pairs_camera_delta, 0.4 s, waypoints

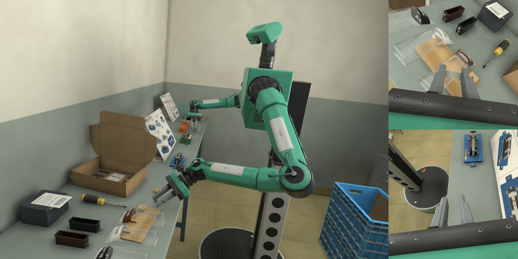R -4 -18 1772, -1 84 -53, -99 -7 -8, 19. L -146 279 927, -81 56 -20, -48 -43 77, 28. Base. Camera 623, 9 -96 -27

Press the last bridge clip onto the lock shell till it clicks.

R: position x=+0 y=+0 z=+0 | L: position x=+51 y=-60 z=+107 rotation rx=+6.3 ry=+17.1 rz=+19.7 grip=-28
